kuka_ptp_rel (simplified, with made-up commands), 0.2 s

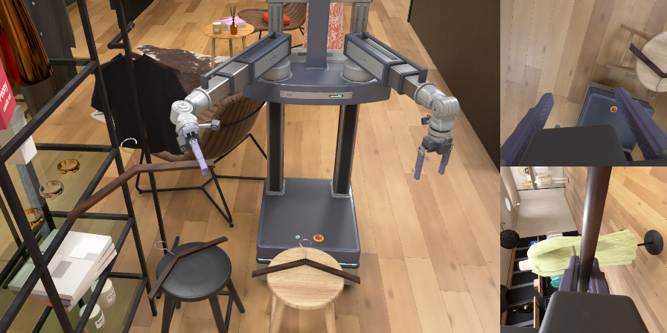R joints 24 95 109 72 -52 21, 808 -314 1068, 87 44 -24, -29 5 -95, 11. L joints 22 59 61 0 -90 0, 532 365 888, 0 0 -100, 37 -93 0, 80. Torso joints 637. Camera 1780 -72 1765, -81 -10 -57, -10 99 -3

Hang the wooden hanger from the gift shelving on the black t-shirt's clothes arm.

R: PTP_REL {A1 0.31, A2 -2.7, A3 -2.7, A4 -0.23, A5 -0.32, A6 0.97}
R: GRIP(0.0)
